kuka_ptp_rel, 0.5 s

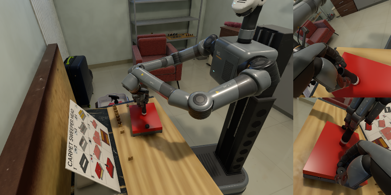R joints 37 47 -36 88 92 -76 -43, 559 -164 77, -20 4 -98, 22 97 0, 17, tips 17 27 123, 25 60 124, 6 61 124, -14 43 56. L joints 66 25 -53 74 101 -83 -65, 555 -50 154, -2 0 -100, 51 86 -1, 25, tips 18 -26 124, 25 -68 125, 6 -67 124, -14 -43 56. Torso joints 632. Base. Camera 632 766 748, -10 -82 -56, -99 13 -3

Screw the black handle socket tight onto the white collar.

R: PTP_REL {A1 0.03, A2 -0.05, A3 -0.02, A4 -0.14, A5 0.01, A6 -0.01, A7 -0.08}
R: GRIP(2.1)
L: PTP_REL {A1 -11.14, A2 11.03, A3 -4.84, A4 28.97, A5 -41.41, A6 20.11, A7 73.56}
L: GRIP(27.4)
L: SET_thumb({thumb_x -1.1, thumb_y 0.7, thumb_z 0.0})
L: SET_middle({middle_x 0.0, middle_y -1.0, middle_z 0.0})
L: SET_ring({ring_x 0.0, ring_y 1.6, ring_z 9.1})
